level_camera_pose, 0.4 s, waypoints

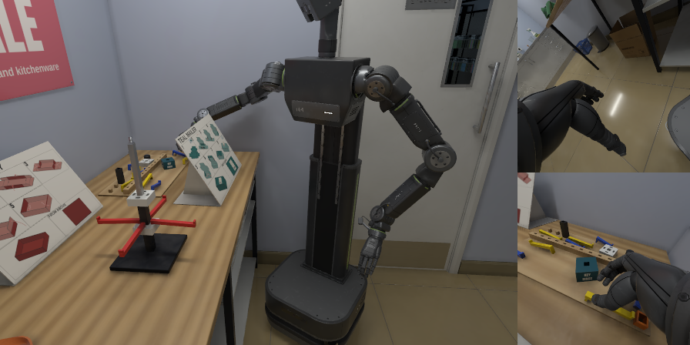R -386 505 1495, -2 84 -54, -100 0 4, 23, tips 12 21 105, 20 57 105, 5 57 105, -8 34 56, -18 33 50. L 391 798 945, 0 100 0, 59 0 80, 81, tips 13 10 103, 18 -89 104, 3 -90 105, -11 -90 102, -24 -88 86. Base. Camera 1386, -1 39 92, 100 2 0
R404626624498584446400500504023t500500500i500500500m500500500r500500500l500500500 L598699486500600500559500580081t500500500i500500500m500500500r500500500l500500500 B500500500

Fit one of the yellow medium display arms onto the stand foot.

R403637624498585447400500503023
